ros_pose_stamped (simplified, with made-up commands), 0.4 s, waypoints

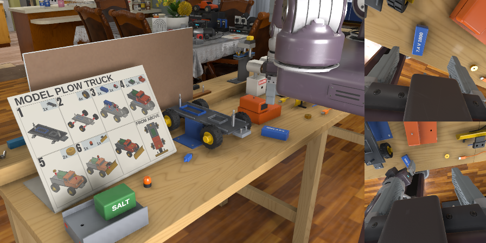R 374 -232 1188, 1 1 -100, 1 -100 -1, 94. L 303 -116 945, 1 -1 -100, 29 -96 1, 92. Base. Camera -259 852 1329, 66 -63 -40, -69 -72 -2
right_pose: {position: {x: 0.3738, y: -0.2317, z: 1.1877}, orientation: {x: -1.000, y: -0.004, z: -0.003, w: 0.004}}
right_gripper: {position: 0.0940}
left_pose: {position: {x: 0.3030, y: -0.1159, z: 0.9453}, orientation: {x: 0.989, y: 0.147, z: 0.004, w: 0.004}}
left_gripper: {position: 0.0918}
base: {forward: 0.0000, left: 0.0000, turn_left: 0.000}

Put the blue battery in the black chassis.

right_pose: {position: {x: 0.3737, y: -0.2320, z: 1.1876}, orientation: {x: -1.000, y: -0.004, z: -0.003, w: 0.004}}
left_pose: {position: {x: 0.3022, y: -0.1147, z: 0.8851}, orientation: {x: 0.989, y: 0.147, z: 0.003, w: 0.004}}
left_gripper: {position: 0.0547}
base: {forward: 0.0000, left: -0.0001, turn_left: 0.000}
